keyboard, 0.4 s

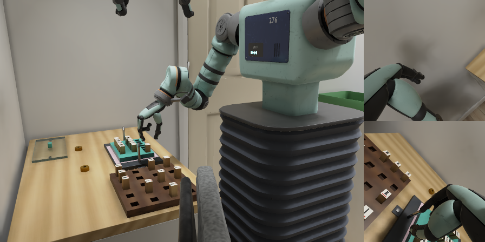R -104 273 848, 0 100 0, -93 0 -37, 16, tips 12 19 104, 13 60 106, 6 37 62. L -35 -51 426, 0 100 0, 92 0 40, 81, tips 13 10 103, 18 -89 104, 3 -90 105. Base. Camera 350, 0 25 97, 100 1 0

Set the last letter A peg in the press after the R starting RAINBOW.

R> d25 f5 s84 x1 L> s1
